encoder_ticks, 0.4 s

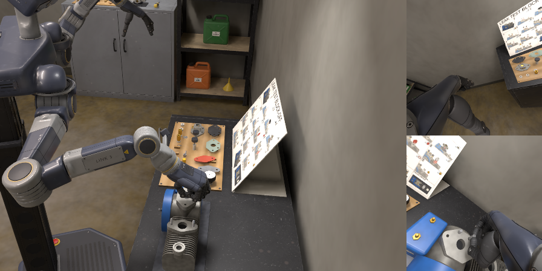R joints 101 80 -79 100 68 -64 21, 421 -529 142, 7 -2 -100, 92 -39 7, 0, tips 18 36 106, 19 54 108, 7 45 65, -10 42 58, -22 41 53. L joints 71 101 -42 103 91 -103 34, 422 298 359, 0 0 -100, -100 0 0, 96, tips 15 12 123, 21 -106 124, 4 -106 125, -13 -107 122, -28 -104 102. Torso joints 618. Base. Camera 155 -1294 887, 29 79 -55, 95 -32 4
3201,2953,1153,3181,2821,1321,2287,0,18,36,106,19,54,108,7,45,65,-10,42,58,-22,41,53,2855,3201,1567,3216,3081,874,2440,96,15,12,123,21,-106,124,4,-106,125,-13,-107,122,-28,-104,102,618,0,0,2048

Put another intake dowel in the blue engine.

3203,2951,1150,3183,2819,1322,2288,0,19,40,104,20,50,107,7,45,65,-10,42,58,-21,41,52,2855,3201,1567,3216,3081,874,2440,96,15,12,123,21,-106,124,4,-106,125,-13,-107,122,-28,-104,102,618,0,0,2048
